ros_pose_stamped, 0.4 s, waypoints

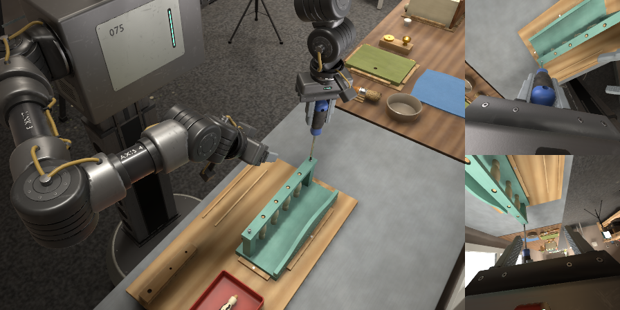R 429 57 235, -9 69 -72, -99 -13 0, 84. L 493 198 277, 0 1 -100, -59 -81 -1, 32. Base. Camera 860 -433 925, -49 47 -74, 71 71 -2
right_pose: {position: {x: 0.4293, y: 0.0572, z: 0.2345}, orientation: {x: -0.695, y: 0.612, z: 0.284, w: 0.247}}
right_gripper: {position: 0.0840}
left_pose: {position: {x: 0.4931, y: 0.1979, z: 0.2766}, orientation: {x: -0.951, y: 0.310, z: 0.000, w: 0.004}}
left_gripper: {position: 0.0315}
base: {forward: 0.0000, left: 0.0000, turn_left: 0.000}

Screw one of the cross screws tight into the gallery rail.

right_pose: {position: {x: 0.4296, y: 0.0577, z: 0.2343}, orientation: {x: -0.695, y: 0.612, z: 0.284, w: 0.247}}
left_pose: {position: {x: 0.4911, y: 0.1979, z: 0.2743}, orientation: {x: -0.726, y: 0.687, z: -0.001, w: 0.000}}
left_gripper: {position: 0.0000}
